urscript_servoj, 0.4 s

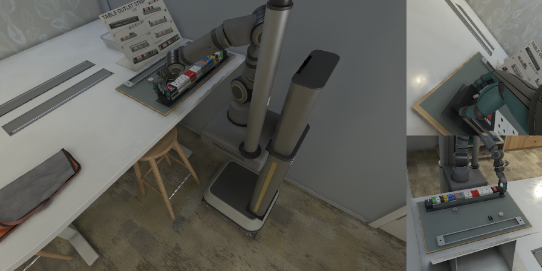R joints 16 -19 49 133 -14 30 45, 373 178 1052, 1 -2 -100, 100 1 1, 46, tips 13 9 104, 17 68 105, 3 68 105. Torso joints 585. Base. Camera -219 618 1607, 42 -48 -77, -80 -59 -6
servoj([0.2729, -0.3310, 0.8535, 2.3132, -0.2481, 0.5168, 0.7896])
rq_move(110)
set_thumb([0.013, 0.009, 0.104])
set_index([0.017, 0.068, 0.105])
set_middle([0.003, 0.068, 0.105])
set_torso([0.585])
set_base([0.000, 0.000, 0.0000])

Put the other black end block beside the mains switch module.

servoj([0.2920, -0.3219, 0.8771, 2.3230, -0.2654, 0.4975, 0.8120])
rq_move(155)
set_thumb([0.014, 0.017, 0.103])
set_index([0.017, 0.062, 0.105])
set_middle([0.003, 0.064, 0.105])
